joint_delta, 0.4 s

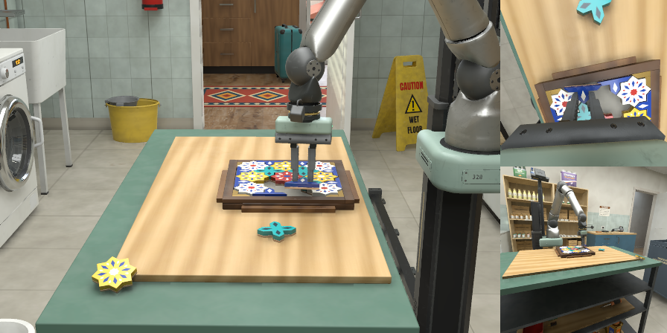R joints 70 27 6 116 1 35 -59, 249 -410 72, 7 0 -100, -12 -99 0, 19. Torso joints 511. Camera 1588 -478 529, -95 -3 -31, -3 100 -1

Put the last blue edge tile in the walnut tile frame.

R520499519518494485443481
